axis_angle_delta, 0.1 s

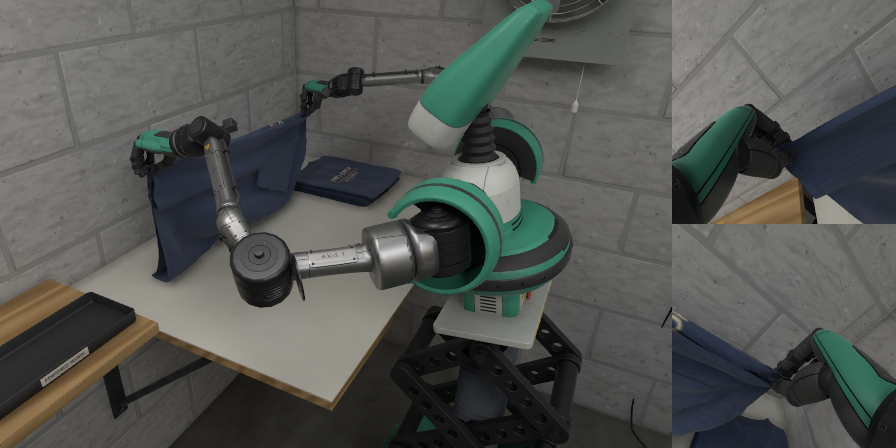R 714 -450 1091, 48 -15 -87, 86 -14 50, 2, tips 14 35 124, 21 50 126, 4 53 127, -13 47 121, -28 50 110. L 720 202 1117, 51 0 -86, -86 0 -51, 0, tips 18 -42 123, 22 -57 127, 3 -51 125, -13 -47 122, -28 -49 109. Base. Camera -142 978 1563, 41 -78 -47, -88 -47 1

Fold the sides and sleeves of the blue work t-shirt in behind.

right position: -1.7 0.6 -1.5; rotation: 0.18 0.87 0.45 2.9; gripper: 0.0; thumb: 0.5 3.2 -1.4; index: -0.2 -2.0 -0.9; middle: 0.1 -1.2 -0.6; ring: 0.0 0.0 0.0; little: 0.0 0.0 0.0
left position: -1.8 0.7 -1.7; rotation: -0.06 1.00 -0.01 2.7; thumb: 0.3 -3.6 -2.2; index: -0.3 2.7 -1.3; middle: 0.2 1.1 -0.6; ring: 0.0 0.0 0.0; little: 0.0 0.0 0.0
base: 0.0 0.0 0.0
